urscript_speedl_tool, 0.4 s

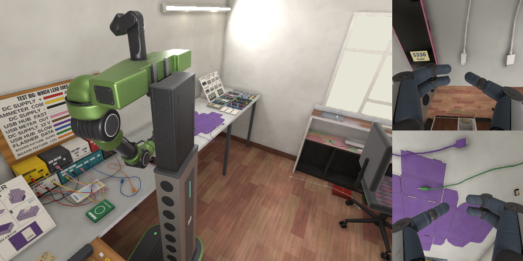R -110 831 1691, 0 100 0, -98 0 22, 28, tips 0 -23 129, 12 22 130, -12 22 130. L -160 897 1225, 0 100 -6, 65 5 76, 23, tips 0 21 129, 12 -19 130, -12 -20 130. Base. Camera 1757, 1 50 86, 100 -2 0

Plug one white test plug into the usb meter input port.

speedl(in_tool([0.000, 0.000, 0.000, 0.00, 0.00, 0.00]), a=5) # right
rq_move(198) # right
set_thumb([0.000, 0.000, 0.000]) # right
set_index([0.000, 0.000, 0.000]) # right
set_middle([0.000, 0.000, 0.000]) # right
speedl(in_tool([-0.010, 0.011, 0.016, 0.00, 0.01, -0.07]), a=5) # left
rq_move(209) # left
set_thumb([0.000, 0.000, 0.000]) # left
set_index([0.000, 0.000, 0.000]) # left
set_middle([0.000, 0.000, 0.000]) # left
set_base([0.000, 0.000, 0.000])
